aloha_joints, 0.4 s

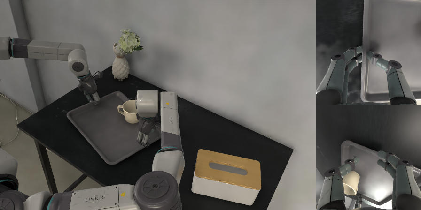R joints 136 56 -111 94 -82 71 30, 696 -260 59, 25 11 -96, -96 -9 -26, 42, tips 0 -30 146, 12 29 146, -12 29 146. L joints 128 27 -110 74 -77 68 -60, 750 78 20, 20 -12 -97, -25 -97 7, 1, tips 0 4 142, 12 -16 147, -12 -12 146. Torso joints 61. Camera 18 -711 908, 65 40 -64, 57 -82 6
[2.239, 0.473, -1.916, 1.289, -1.346, 1.180, -1.044, 0.01, 0.000, 0.004, 0.142, 0.012, -0.016, 0.147, -0.012, -0.012, 0.146, 2.373, 0.983, -1.934, 1.636, -1.430, 1.245, 0.521, 0.33, 0.000, -0.030, 0.146, 0.012, 0.029, 0.146, -0.012, 0.029, 0.146, 0.061]

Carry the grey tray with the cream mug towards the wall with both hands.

[2.239, 0.463, -1.925, 1.285, -1.358, 1.182, -1.038, 0.00, 0.000, -0.008, 0.137, 0.012, 0.006, 0.136, -0.012, 0.005, 0.138, 2.365, 0.919, -1.930, 1.599, -1.471, 1.309, -0.306, 0.33, 0.000, -0.029, 0.146, 0.012, 0.028, 0.146, -0.012, 0.028, 0.146, 0.062]
